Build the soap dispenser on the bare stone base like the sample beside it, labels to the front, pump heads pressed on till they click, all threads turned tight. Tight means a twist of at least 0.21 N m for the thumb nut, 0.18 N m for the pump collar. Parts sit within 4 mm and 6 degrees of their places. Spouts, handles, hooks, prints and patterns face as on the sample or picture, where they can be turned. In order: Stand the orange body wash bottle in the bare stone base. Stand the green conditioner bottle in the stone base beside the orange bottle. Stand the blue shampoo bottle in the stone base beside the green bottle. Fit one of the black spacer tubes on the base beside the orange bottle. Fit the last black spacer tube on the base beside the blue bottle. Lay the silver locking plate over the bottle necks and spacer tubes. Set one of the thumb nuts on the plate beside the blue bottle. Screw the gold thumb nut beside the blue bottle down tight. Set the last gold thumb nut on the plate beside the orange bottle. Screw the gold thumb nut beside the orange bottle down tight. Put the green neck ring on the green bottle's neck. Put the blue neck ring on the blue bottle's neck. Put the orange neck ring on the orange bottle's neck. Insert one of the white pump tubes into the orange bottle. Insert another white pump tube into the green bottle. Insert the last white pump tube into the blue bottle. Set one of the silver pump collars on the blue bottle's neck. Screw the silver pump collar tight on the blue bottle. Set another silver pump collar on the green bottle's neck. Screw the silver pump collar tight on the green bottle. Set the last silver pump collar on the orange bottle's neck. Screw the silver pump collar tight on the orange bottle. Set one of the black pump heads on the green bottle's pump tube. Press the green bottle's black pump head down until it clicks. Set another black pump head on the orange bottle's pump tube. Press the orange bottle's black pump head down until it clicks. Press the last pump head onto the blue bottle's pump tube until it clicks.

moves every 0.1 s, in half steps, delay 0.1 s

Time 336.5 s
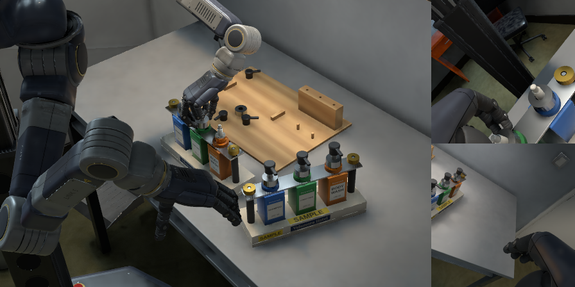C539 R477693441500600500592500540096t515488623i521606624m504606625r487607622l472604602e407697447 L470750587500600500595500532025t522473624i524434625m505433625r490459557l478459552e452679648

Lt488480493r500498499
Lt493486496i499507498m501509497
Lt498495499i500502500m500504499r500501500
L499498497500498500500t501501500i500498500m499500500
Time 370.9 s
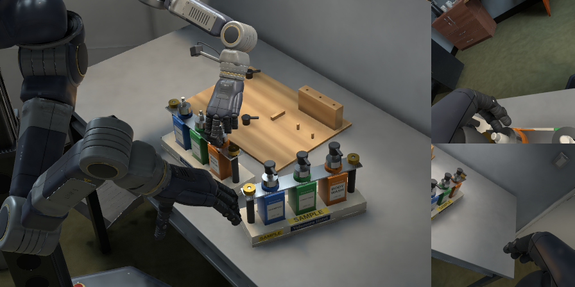C539 R477693442500600500592500540096t515488623i521606624m504606625r487607622l472604602e407697447 L482750571500600501518499598040t515481624i524426626m507426625r490460562l479462556e438693654

L497500501500408500500
L497500501500412500500r500500502l500500502
L497500501500412500500t500499500
L497498501500410500500
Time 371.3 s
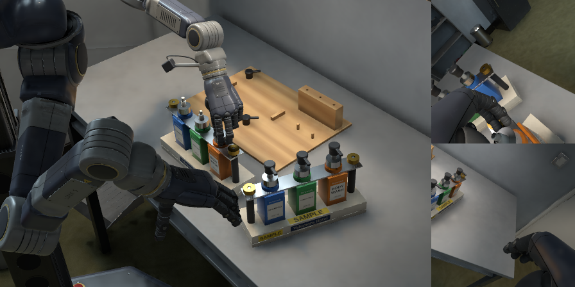C539 R477693441500600500592500540096t515488623i521606624m504606625r487607622l472604602e407697447 L482751570500600501459499591040t515481624i524426626m507426625r491460565l479462558e430697659

L499498502500408500500l500499501
L501498503501404498500
L501500503501400498500t500495500i499506500m500505500
L501502503502398501500e491556404
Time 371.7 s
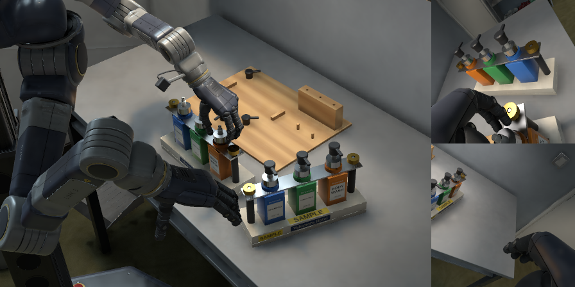C539 R477693441500600500592500540096t515488623i521606624m504606625r487607622l472604602e407697447 L482750570500600499406500535039t515480624i524426626m507426625r491460566l478461560e417716644

L498502503502414501500t500495500i500506500m500505500
L495502504503452499500t500501500i500506500m500505500
Li500503500m499500500
Lt501493499i499502499m500502499l501500499
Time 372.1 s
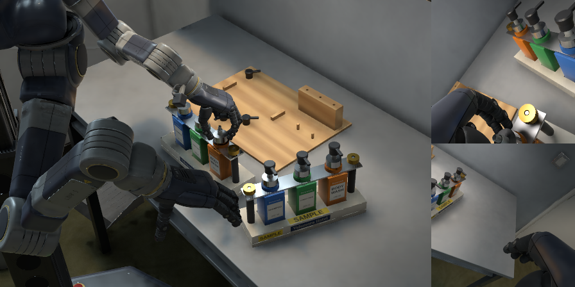C539 R478693441500600500592500540096t515488623i521606624m504606625r487607622l472604602e407698447 L482750570500600499401500486031t515478625i524433626m507432626r491460566l478461560e418721633

Lt501485497i499504498m500505498r500500497l501500497
L496502502502504501500i499505498
L499500502502534501500i499506498r500500497l501500497e494490530
L499500502500574500500r500500497l500500498e492474568
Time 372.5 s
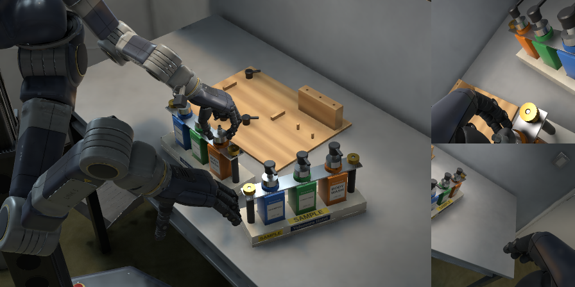C539 R477693441500600500592500540096t515488623i521606624m504606625r487607622l472604602e407698447 L482750570500600500401500487028t515475624i524433625m506431625r491460564l479461557e418721633

L498500503498596499500t500487497i499507499m500507498l500500498
L497500505500600500500t501485496i499508498r499500497l500500498
L498502503499598502500t501483496i499509498m499508497r499500497l500499498e547418584
L497502501499594502500l500499498
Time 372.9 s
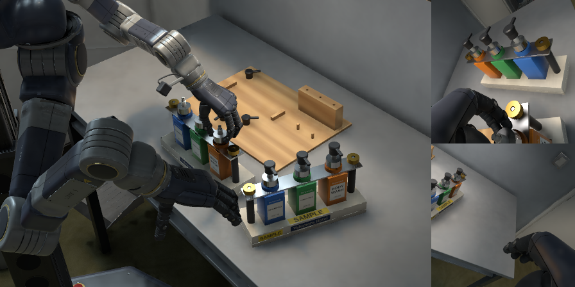C539 R477693442500600500592500540096t515488623i521606624m504606625r487607622l472604602e407698447 L482750570500600501413500549028t516475624i524433625m507432625r490460561l479461555e419712650

L499500502499590502500t500484496r500499498l500499498
L499500502499590502500r500499498l500499498
L499500502498590499500
L499500502498592499500
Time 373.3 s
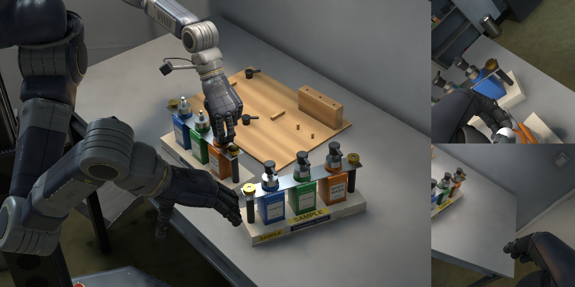C539 R477693441500600500592500540096t515488623i521606624m504606625r487607622l472604602e407698447 L482751571499600501472498596027t518475624i524433625m505433624r490459557l478459552e435692659

L497498501499596502500t495483496m501505499r500498499l500499499
L497498501497600501500
L500498500497602501500t494490498i499505499m501505499r500499500
L506498499498600499500t497499500i500499500m499502499r500501501l500501501e571468418
